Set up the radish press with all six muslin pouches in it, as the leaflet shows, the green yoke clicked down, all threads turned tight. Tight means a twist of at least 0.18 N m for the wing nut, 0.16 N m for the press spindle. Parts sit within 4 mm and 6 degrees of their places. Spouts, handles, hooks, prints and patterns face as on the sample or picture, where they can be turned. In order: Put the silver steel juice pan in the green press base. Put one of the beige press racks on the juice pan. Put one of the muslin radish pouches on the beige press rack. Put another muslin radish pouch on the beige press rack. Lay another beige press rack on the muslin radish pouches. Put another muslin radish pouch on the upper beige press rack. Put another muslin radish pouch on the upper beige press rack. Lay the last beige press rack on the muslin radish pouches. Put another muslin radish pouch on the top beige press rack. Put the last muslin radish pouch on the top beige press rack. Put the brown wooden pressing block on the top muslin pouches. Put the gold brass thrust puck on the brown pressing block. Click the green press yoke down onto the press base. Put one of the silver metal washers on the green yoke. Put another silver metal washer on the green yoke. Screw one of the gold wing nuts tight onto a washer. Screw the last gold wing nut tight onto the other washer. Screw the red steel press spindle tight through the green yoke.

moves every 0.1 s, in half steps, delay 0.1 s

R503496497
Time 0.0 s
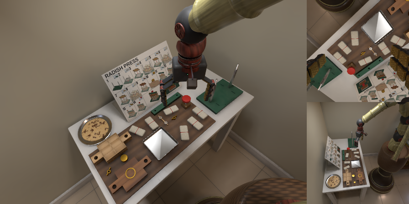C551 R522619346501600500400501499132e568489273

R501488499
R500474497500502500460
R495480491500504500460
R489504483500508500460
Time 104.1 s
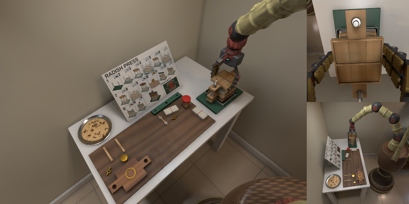C551 R582664411500600500439500580101e584527330

R502532496
R502518496
R503512497
R501504499
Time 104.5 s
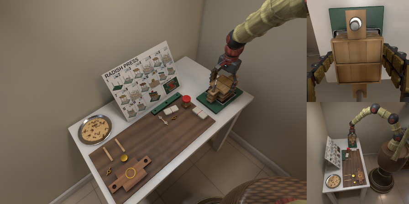C551 R582672411500600500439500580101e584531333

hold
R501498499
hold
R501498499501500501513
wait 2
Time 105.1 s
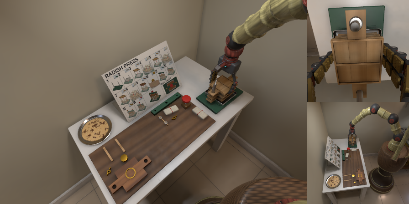C551 R582673411500600500439500580101e584532333

hold
hold
hold
hold
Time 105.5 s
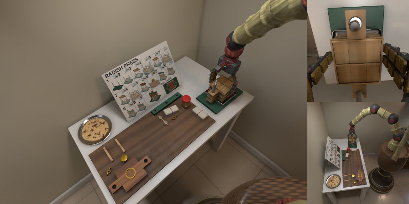C551 R582674411500600500439500579111e584532333

hold
hold
hold
R500478497
R495462491500500500479
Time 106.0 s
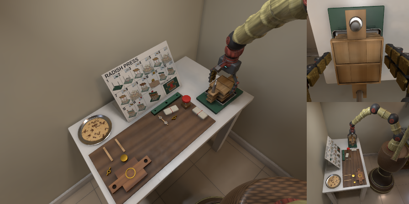C551 R582673411500600501439499580114e584532333

R477454475
R457466453
R434482438
R424500426
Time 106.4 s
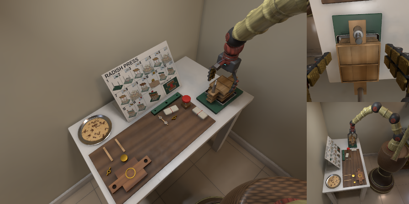C551 R578667407500600501439499579112e581526328

R417514419
R418516423
R426528429
R439538440
